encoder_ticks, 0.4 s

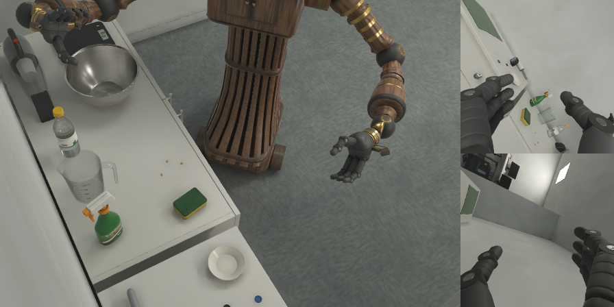R joints 46 44 74 -49 71 91, 662 -371 498, 43 87 25, -55 3 84, 110, tips 0 -64 145, 23 63 146, 0 63 146, -23 63 146. L joints 3 50 95 -41 27 -119, 655 397 230, 86 -51 7, -33 -44 84, 72, tips 0 46 145, 23 -44 147, 0 -44 147, -23 -44 147. Torso joints 715. Camera 1575 247 1473, -57 -11 -82, -26 96 6
2569,2553,2892,1492,2858,3080,110,0,-64,145,23,63,146,0,63,146,-23,63,146,2078,2620,3126,1579,2353,697,72,0,46,145,23,-44,147,0,-44,147,-23,-44,147,715

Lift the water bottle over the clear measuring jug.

2587,2434,2816,1614,2767,2942,110,0,-64,145,23,63,146,0,63,146,-23,63,146,2154,2407,3091,1541,2211,630,73,0,46,145,23,-44,147,0,-44,147,-23,-44,147,715
